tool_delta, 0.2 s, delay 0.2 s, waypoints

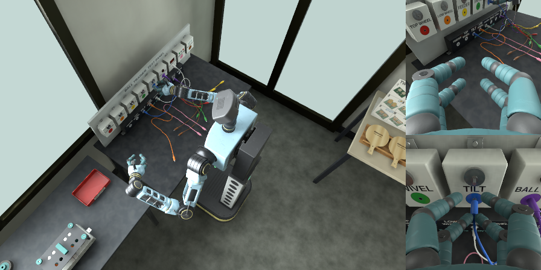R -258 1520 1130, -77 40 49, 54 0 84, 24, tips 19 -22 131, 19 18 131, -19 9 131, -19 -8 132. L -327 1477 597, -9 42 90, 100 0 10, 22, tips 19 19 131, 19 -19 131, -19 -19 131, -19 19 131. Base. Camera 1731, 2 89 45, 100 -3 0

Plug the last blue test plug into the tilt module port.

R503500511500500500499t500500499i500500500m500485493r500516492 L500500501500500500501t500500500i500500500r500500500 B500500500
